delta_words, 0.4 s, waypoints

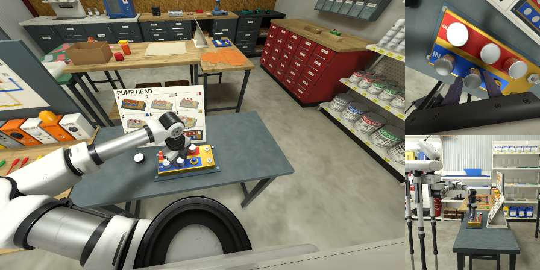R -98 525 298, 0 100 0, 62 0 78, 44. Base. Head -7 50. Camera 606, 0 76 65, 100 0 0

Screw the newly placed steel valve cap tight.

R right 1 up 1 ccw 56 B500499500
